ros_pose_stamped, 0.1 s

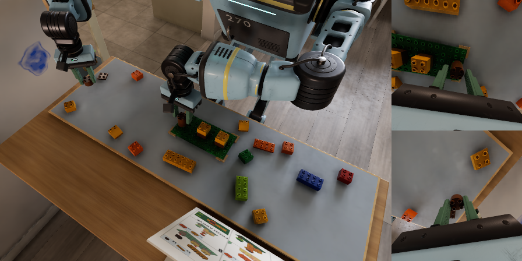R 544 -408 64, -1 0 -100, 69 -72 -1, 30. L 497 -42 55, 0 0 -100, -1 -100 0, 40. Base. Camera 877 240 660, -49 -29 -82, -53 85 1
right_pose: {position: {x: 0.5444, y: -0.4081, z: 0.0636}, orientation: {x: -0.927, y: -0.375, z: 0.007, w: 0.000}}
right_gripper: {position: 0.0302}
left_pose: {position: {x: 0.4966, y: -0.0418, z: 0.0549}, orientation: {x: 1.000, y: -0.005, z: 0.002, w: 0.000}}
left_gripper: {position: 0.0403}
base: {forward: 0.0000, left: 0.0000, turn_left: 0.000}

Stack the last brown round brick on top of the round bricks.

right_pose: {position: {x: 0.5446, y: -0.4076, z: 0.0636}, orientation: {x: -0.926, y: -0.377, z: 0.007, w: 0.000}}
right_gripper: {position: 0.0000}
left_pose: {position: {x: 0.4963, y: -0.0421, z: 0.0555}, orientation: {x: 1.000, y: -0.005, z: 0.004, w: -0.001}}
left_gripper: {position: 0.0453}
base: {forward: -0.0001, left: 0.0000, turn_left: 0.000}
